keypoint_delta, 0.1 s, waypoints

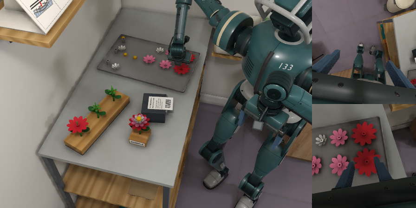R 127 1119 1246, 15 82 55, 96 0 -27, 46. L 307 797 561, 0 100 0, -69 0 73, 110. Base. Camera 1197, 0 76 65, 100 0 0

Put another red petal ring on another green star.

R513522512500500501500500500 L500500500 B500500500
